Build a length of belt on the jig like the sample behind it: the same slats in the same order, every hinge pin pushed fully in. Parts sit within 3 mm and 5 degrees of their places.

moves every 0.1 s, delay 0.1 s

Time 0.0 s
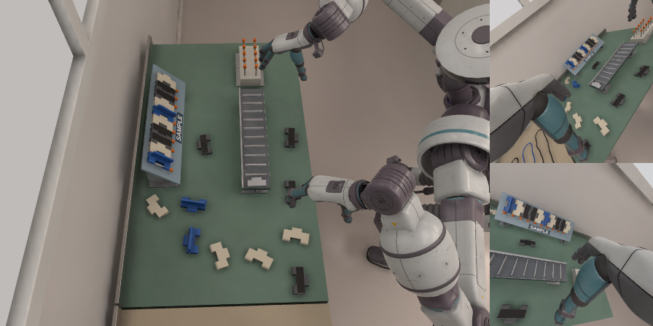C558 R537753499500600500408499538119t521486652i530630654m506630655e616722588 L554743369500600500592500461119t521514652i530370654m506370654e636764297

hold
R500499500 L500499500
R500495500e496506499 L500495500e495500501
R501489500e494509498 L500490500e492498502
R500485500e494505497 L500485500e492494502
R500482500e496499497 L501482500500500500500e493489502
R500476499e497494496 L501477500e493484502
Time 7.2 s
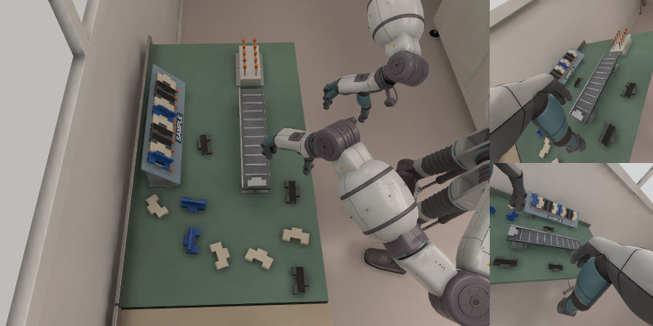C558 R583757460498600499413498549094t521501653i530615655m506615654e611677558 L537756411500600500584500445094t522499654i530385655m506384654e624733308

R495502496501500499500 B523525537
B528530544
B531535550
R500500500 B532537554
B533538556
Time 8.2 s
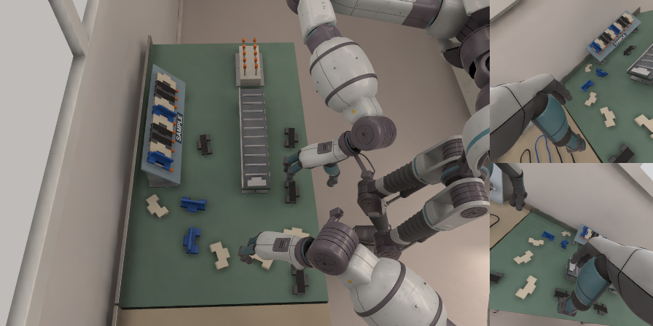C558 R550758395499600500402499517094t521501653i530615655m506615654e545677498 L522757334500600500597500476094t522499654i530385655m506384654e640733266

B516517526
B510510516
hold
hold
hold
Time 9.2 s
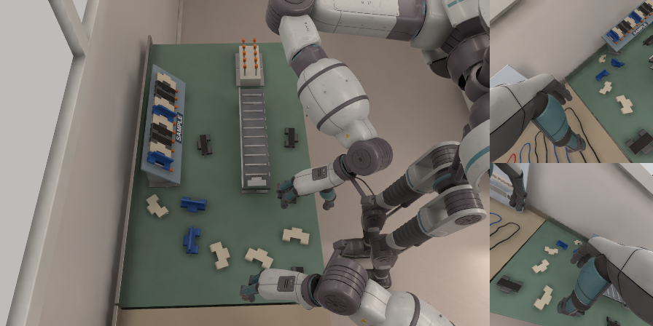C558 R546757379498600499400498509094t521501653i530615655m506615654e533677480 L523757316500600500599500483094t522499654i530385655m506384654e645733257

hold
R496502502
R490505503
R479510507
R470514510500501500500
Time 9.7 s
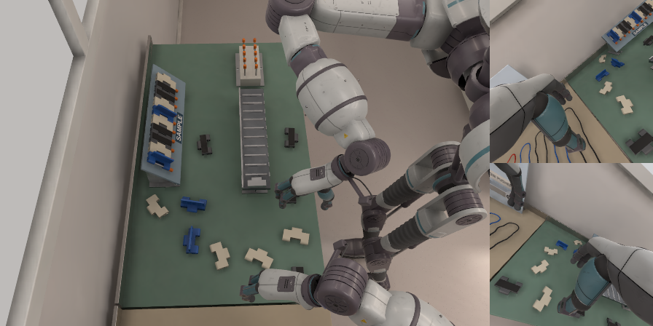C558 R544758379498600499400498509094t521501653i530615655m506615654e533678481 L523756316500600500599500483094t522499654i530385655m506384654e645733257

R461518514e502507522
R456520515e502506523
R452521517500501500500e503508523
R452523516e503511521
R452522516e503510519
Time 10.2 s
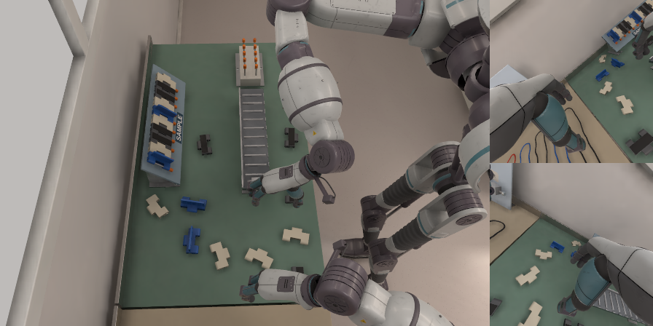C558 R524768386499600500401499511094t521501653i530615655m506615654e533682492 L523757316500600500599500483094t522499654i530385655m506384654e645733257

R453523516499501501500e503511516
R453523516e502512514
R452521516500501501500e502511511
R452523517500501501500e502513508
R452522516e501513506
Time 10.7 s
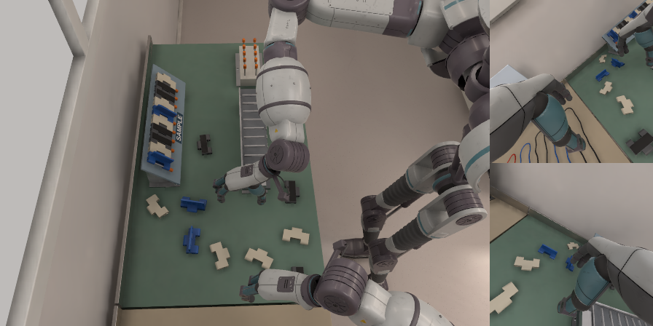C558 R500779394499600500401499512094t521501653i530615655m506615654e535687500 L523757316500600500599500483094t522499654i530385655m506384654e645733257

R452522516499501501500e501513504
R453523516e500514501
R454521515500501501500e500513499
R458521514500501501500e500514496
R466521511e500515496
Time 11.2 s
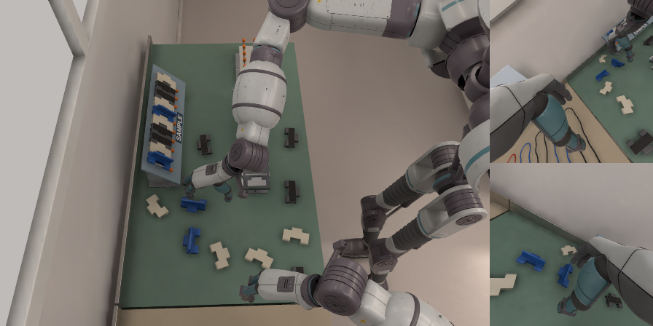C558 R475791402499600500401499514094t521501653i530615655m506616654e535694501 L523756316500600500599500483094t522499654i530385655m506384654e645733257

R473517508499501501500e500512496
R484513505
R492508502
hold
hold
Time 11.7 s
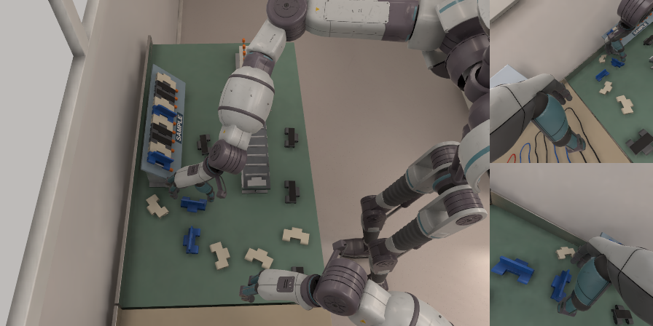C558 R463799406499600500401499515094t521501653i530615655m506616654e535699499 L523756316500600500599500483094t522499654i530385655m506384654e645733257

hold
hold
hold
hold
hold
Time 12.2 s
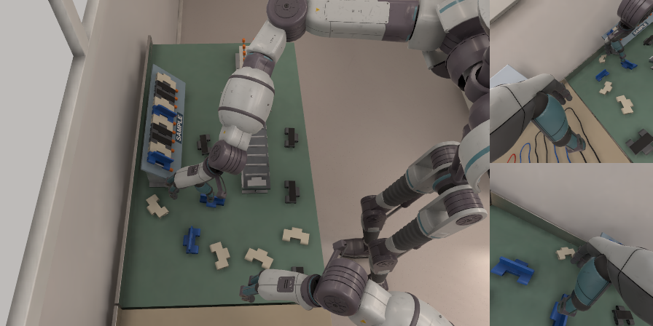C558 R463799406499600500401499515094t521501653i530615655m506616654e535700499 L523756316500600500599500483094t522499654i530385655m506384654e645733257

R503500501
R508501502
R516502504
R523502505500501500500e502498510
R525504506e503498510
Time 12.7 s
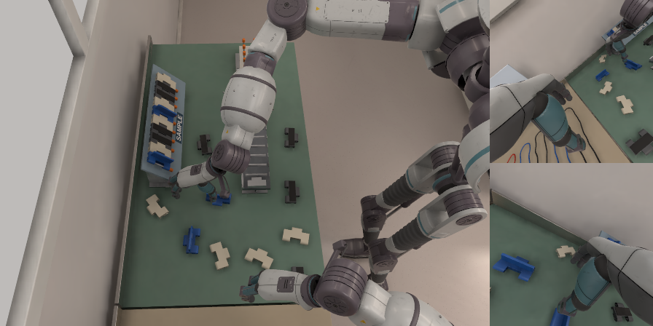C558 R466799407499600500401499515094t521501653i530615655m506616654e535700501 L523757316500600500599500483094t522499654i530385655m506384654e645733257

R523508506e503501509
R517516504
R509522502
R503523501
R500521500t500503500i500499500m500498500
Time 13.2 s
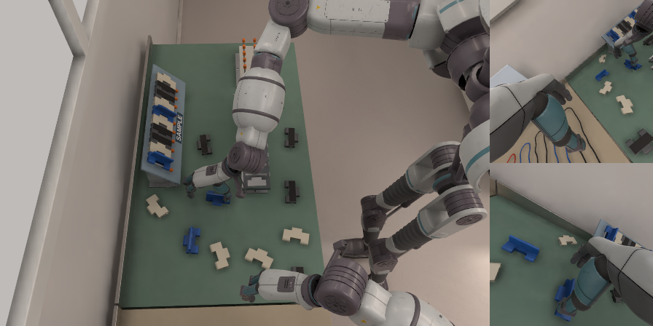C558 R476805409498600500401499516094t521501653i530615655m506616654e537702505 L524757316500600500599500483094t522499654i530385655m506384654e645733257

R499515500t500506500i500496500m500495500
R501512501t501511501i500492500m500491500e499504496
R501512501t501514501i500490500m500490500e499504496
R500512501501500502500t501508501i500496500m500495500
Ri500496500m500496500
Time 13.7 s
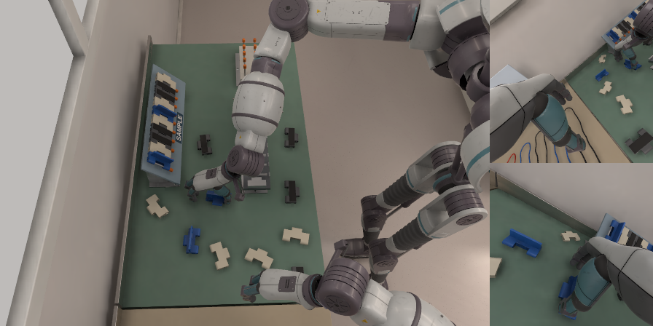C558 R476809409501600499401501516085t520502653i530608655m506607654e537705503 L524756316500600500599500484094t522499654i530385655m506384654e645733257

Rt502507501i500497500
hold
Ri500498500m500499500
hold
hold
hold
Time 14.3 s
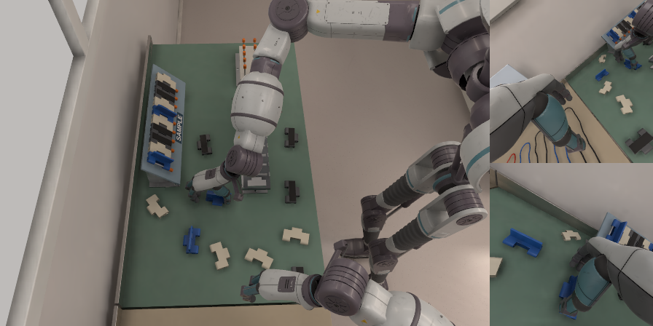C558 R476809409503600499401503516080t519502653i530603655m506603655e536705503 L524757316500600500599500483094t522499654i530385655m506384654e645733257

Rt502505501i500498500m500499500
Rt502515501i500492500m500496500
Rt503528500i500485499m500492499
R500508502t503527500i500488499m500494499
R498503503t503515501i500503500m500503500
R497501503t502496500i500520501m500515501
Rt501485500i500525501m500518501
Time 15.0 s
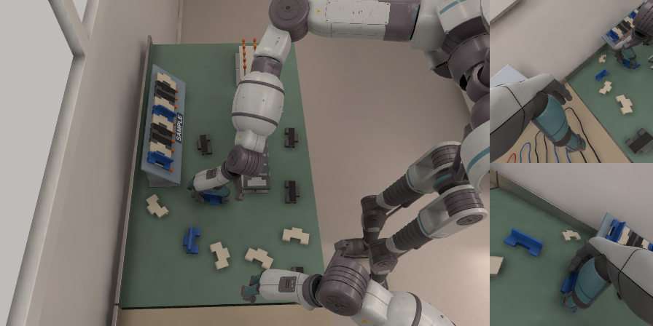C558 R477809409502600499401502516057t520516654i530591654m506597654e537704504 L524756316500600500599500484094t522499654i530385655m506384654e645733257

R499502500t500482499i500517500
Rt501486499
R502500499
R501497499
R500493500t500501500
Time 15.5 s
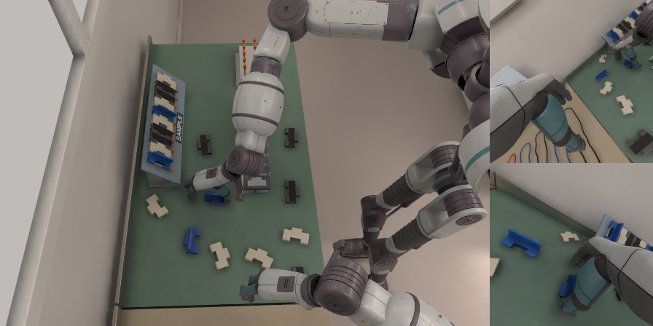C558 R476809409499600500401499516097t522497653i530615655m506615655e537705504 L523756316500600500599500483094t522499654i530385655m506384654e645733257

R500489500t500504501
R500485500e499489502
R500484500e499488502
R500486500t499501500e499490502
R501491500
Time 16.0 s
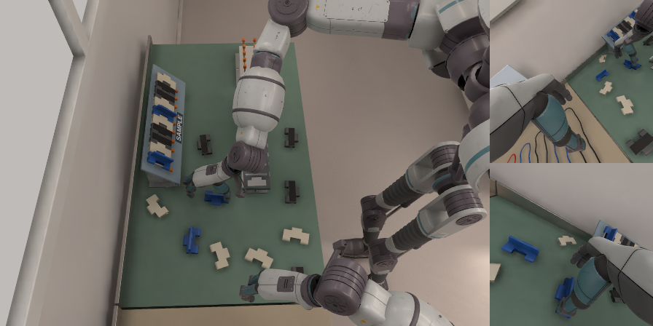C558 R476802409498600500401498516095t522500654i530615655m506615655e536700505 L523756316500600500599500483094t522499654i530385655m506384654e645733257

R500495501
hold
hold
hold
hold
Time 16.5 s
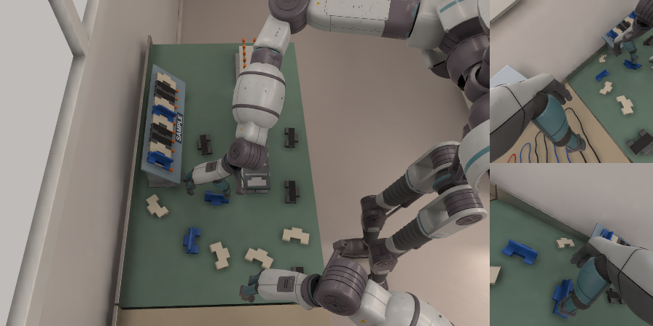C558 R476799409499600500401499516094t521500654i530615655m506615655e536699506 L523756316500600500599500483094t522499654i530385655m506384654e645733257

hold
hold
hold
R500502500
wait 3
R504501501500499500500
R508502502500498500500
